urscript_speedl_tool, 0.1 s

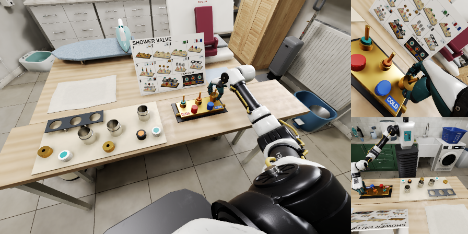R 225 567 614, 0 100 -1, -49 1 87, 38, tips 14 21 124, 24 73 125, 6 74 125, -10 40 63, -21 39 56. Base. Camera 630, 1 78 63, 100 -2 0

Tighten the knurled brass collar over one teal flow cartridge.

speedl(in_tool([-0.002, -0.003, 0.004, -0.02, 0.01, 1.71]), a=5)
rq_move(196)
set_thumb([0.005, -0.023, 0.012])
set_index([0.002, 0.014, 0.005])
set_middle([0.000, 0.010, 0.005])
set_ring([0.001, -0.001, -0.016])
set_little([0.000, 0.000, 0.000])
set_base([0.000, 0.000, 0.00])
